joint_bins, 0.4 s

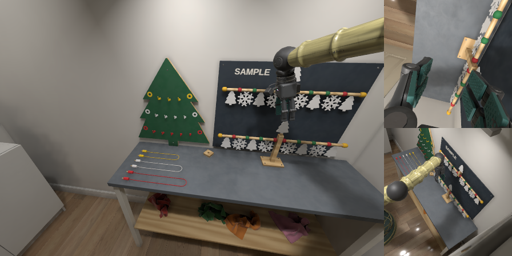R joints 159 36 13 95 127 81 -58, 701 -486 374, -7 -25 -97, 96 -26 0, 60. Torso joints 562. Base. Head -6 30. Camera 140 -10 655, 86 -9 -50, -10 -99 0

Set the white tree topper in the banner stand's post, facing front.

done
